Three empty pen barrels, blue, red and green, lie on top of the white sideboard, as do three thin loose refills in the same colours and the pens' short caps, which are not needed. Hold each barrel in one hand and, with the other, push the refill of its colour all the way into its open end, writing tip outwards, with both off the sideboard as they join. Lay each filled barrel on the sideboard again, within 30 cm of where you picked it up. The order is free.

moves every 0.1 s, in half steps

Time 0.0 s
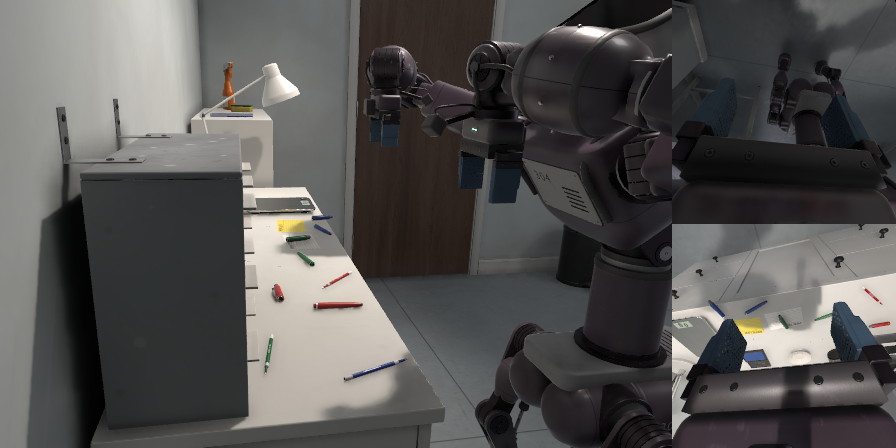C516 R530537557500600500519500402094e555505639 L558542438500600500482500598094e607510367

hold
R490512507500490500500 L492508493
R473530518500476500480 L477520482500500500482
R457548530500454500500 L461534472500496500500
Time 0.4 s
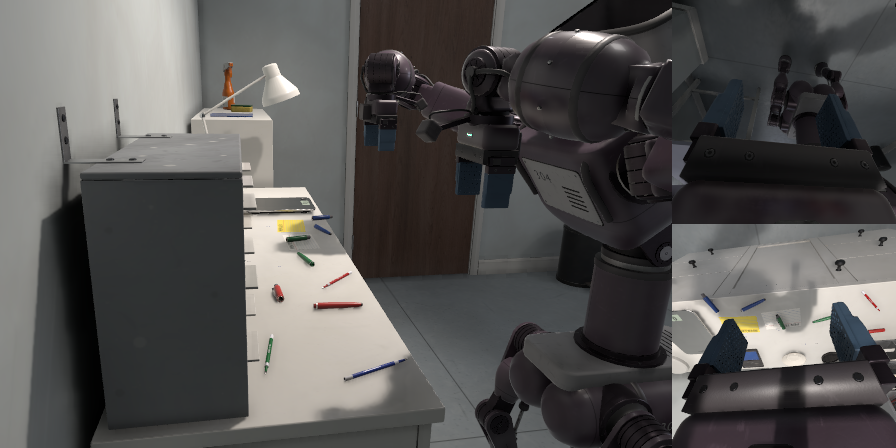C516 R526541559500600500531500405085e556506640 L554545435500600500482500598076e607510367

R447560535500434500465 L451546465500494500476
R445562537500422500500 L446550458500488500500
R449558536501418502479 L445550457500484500474
R453554533501418502500 L446550458500482500500
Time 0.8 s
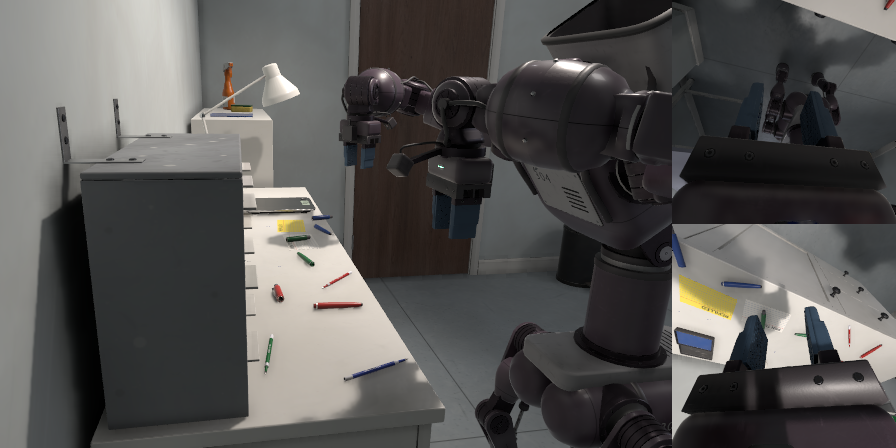C516 R515554567500600501578500437042e557511643 L543556427500600501472500596036e606515366

R454552532501418502483e504508505 L446550458498480501479
R454552532500418500500 L445550457498480501500
R456552531498416501500 L445550457500480500500
R451558532500416500500 L446552458500482500500
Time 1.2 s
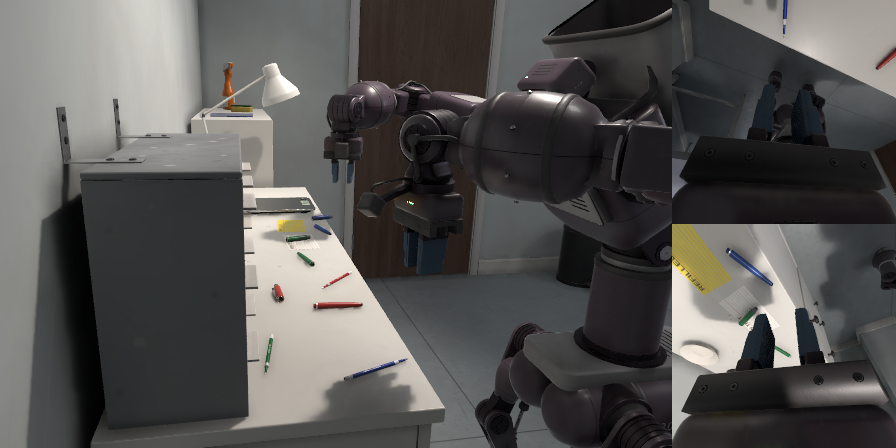C516 R505566574500600500600500494026e558514644 L531567417501600500458500591021e602519367

R448558534501418502500 L444550459500482500500
R448564537501422502500 L446552458498486501500
R445572539500426500500 L450556460498492501500e476520508
R453574531500446500500 L460556470501496502500
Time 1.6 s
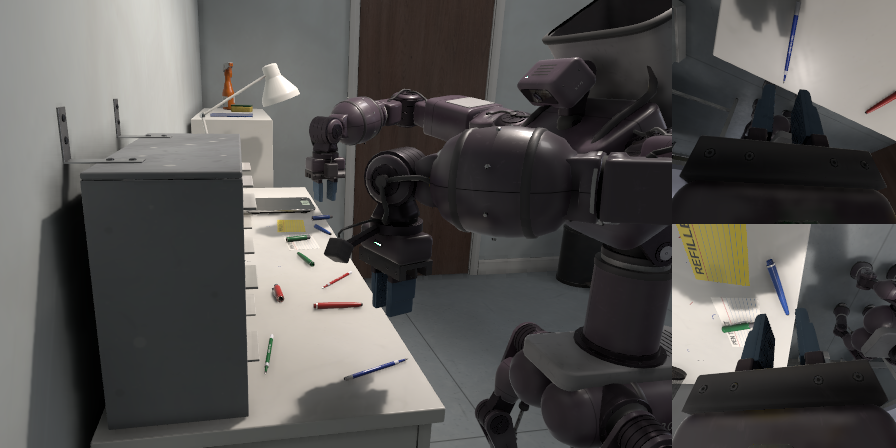C516 R494581582501600500588499547026e555520643 L520579409501600500451500587021e597525368

R470568520 L474550482
R487544510e491512494 L491534492
R497518502e499496498 L498514497498500501500
Re500496500
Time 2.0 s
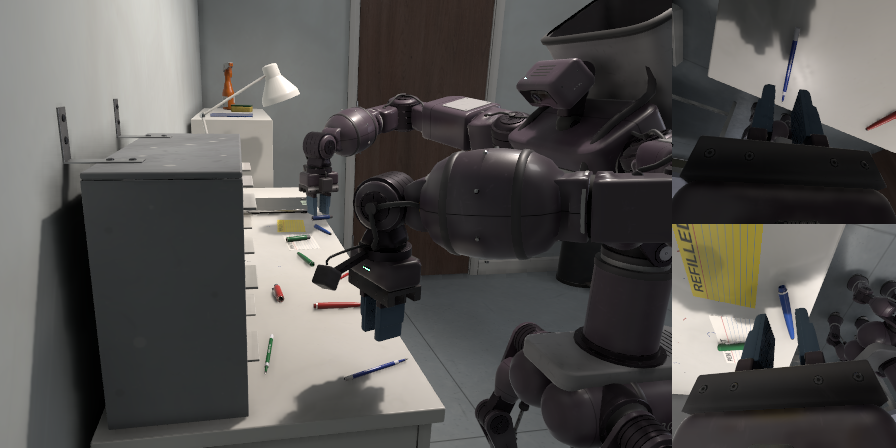C516 R491589584500600500586500552026e553523642 L517585407500600500450500587021e595528369

hold
R501502502
R502518493500498500500 L493526500500498500500
R511546482 L484568499500496500500
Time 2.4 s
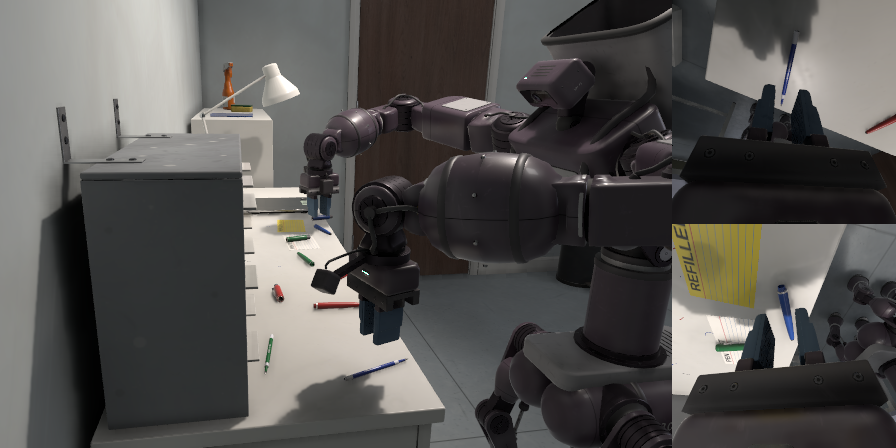C516 R492591583500600500585500552026e553523641 L517588407500600500450500586021e594529369

R512560479 L483588498
R503550488 L490572500e486526508
R502524499 L497536500
R503506500
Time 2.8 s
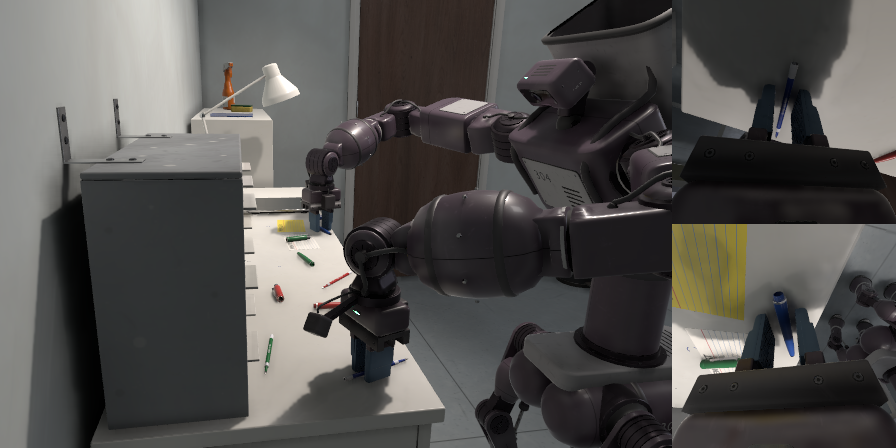C516 R493599581500600500585500552026e551527640 L515600407500600500449500586021e591535371

L500508500
R499504498500500500474
hold
hold
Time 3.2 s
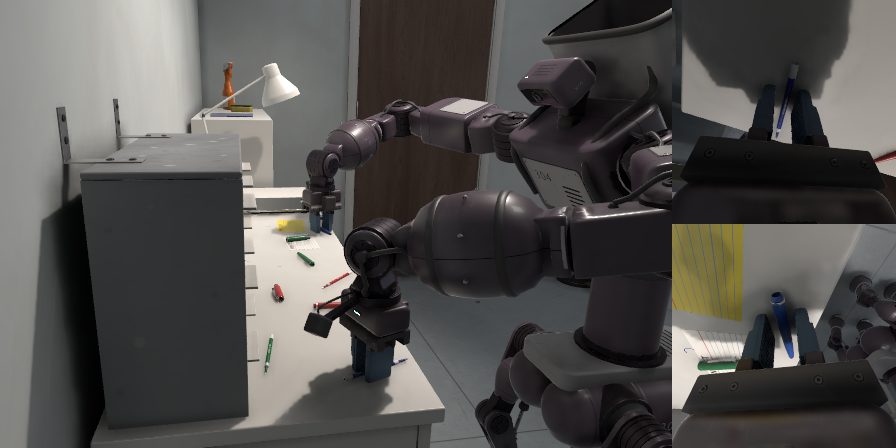C516 R493600581500600500585500552026e551527640 L515601407500600500449500586021e591535371

hold
hold
hold
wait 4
R497500500
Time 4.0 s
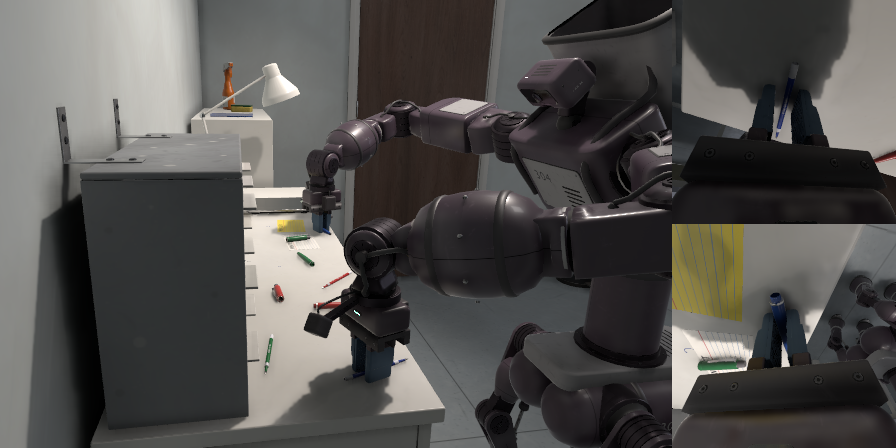C516 R493600581500600500585500552010e551527640 L515601407500600500449500586021e591535371

R496500498
hold
hold
R498496501 L500508500500500500496
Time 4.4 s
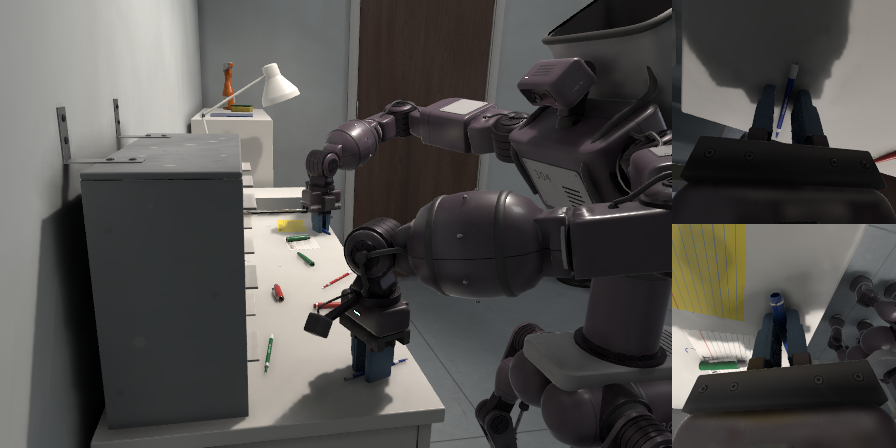C516 R493600580500600500585500553010e551527640 L515601407500600500449500586021e591535371

R500474500 L498504501
R501450494 L498502501500500500479
R501436469500504500500
R504440442500512500500
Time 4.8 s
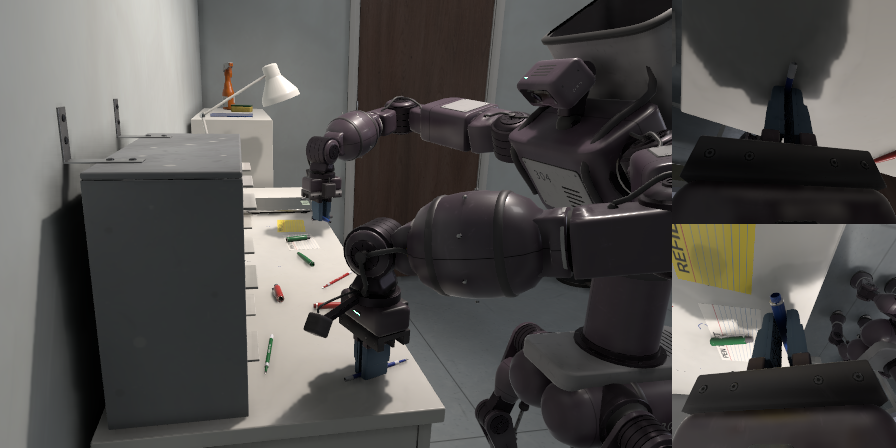C516 R493589576499600500586501550010e551524640 L515601407500600500449500586005e591535371

R507466417502522499500
R509492403500530497500e451510452 L500502500
R509504396499534498500e447514443
R509502396500538500500e449516439
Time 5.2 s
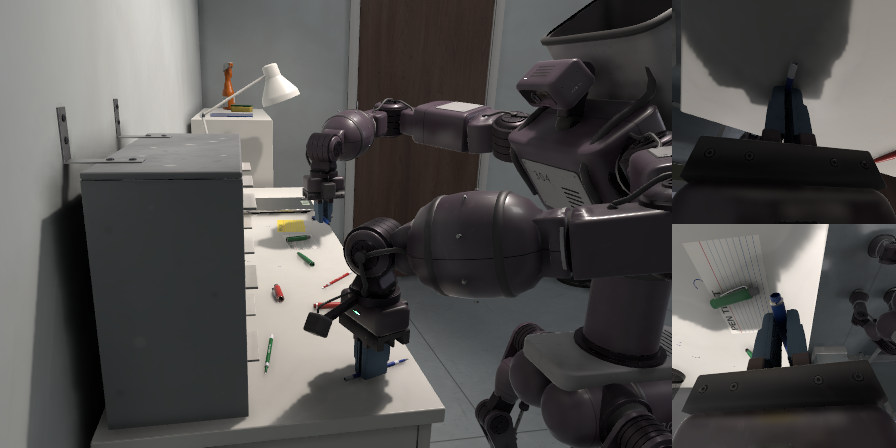C516 R495587558500600500594500533010e541526630 L515601407500600500449500586004e591535371

R509502396498538501500e451518435
R509504396498536501500e454518429
R510506397500532500500e455520424
R510510400500524500500e459520423
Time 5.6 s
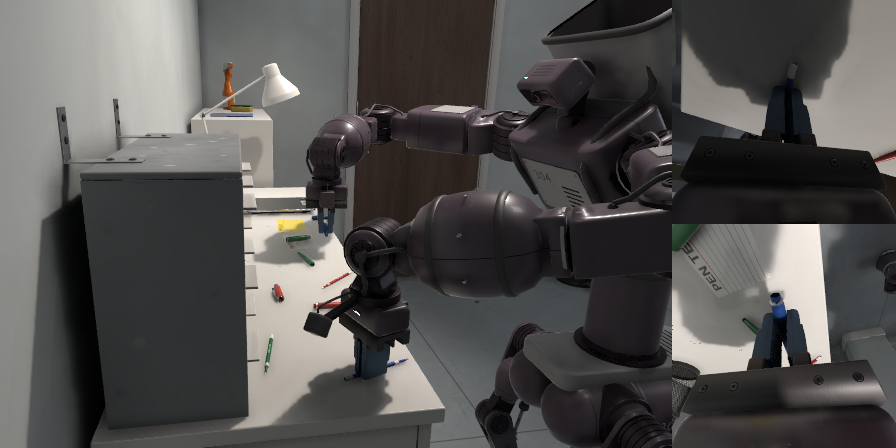C516 R497587536500600500600500507010e531530615 L515600407500600500449500586004e591535371

R507538420500514500500e469528436
R505560446
R502560473
R500544493500500500514
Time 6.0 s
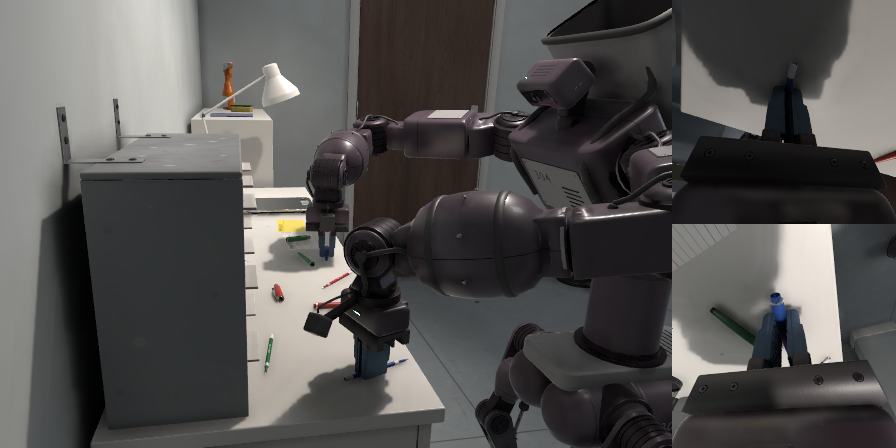C516 R498598523500600501600500500010e526537604 L515601407500600500449500586004e591535371

R500522500
R500508500
R500502500
R500498500
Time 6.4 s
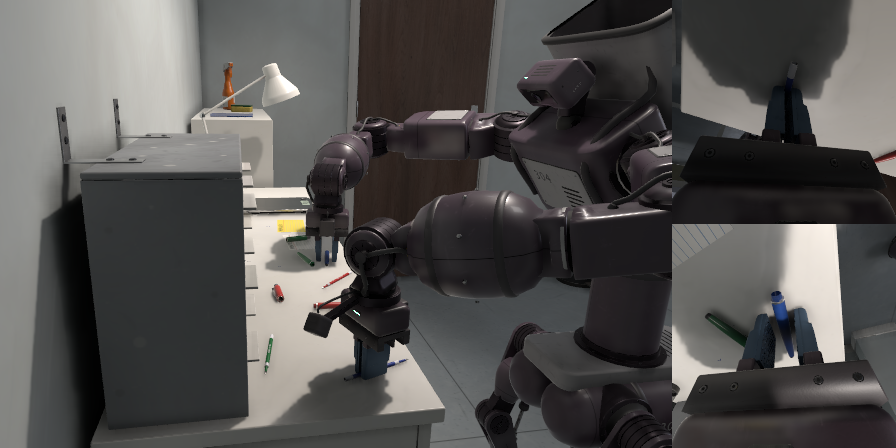C516 R498600523500600501600500501024e526538604 L515601407500600500449500586004e591535371

R501480502
R500458500
R500448500
R500452500
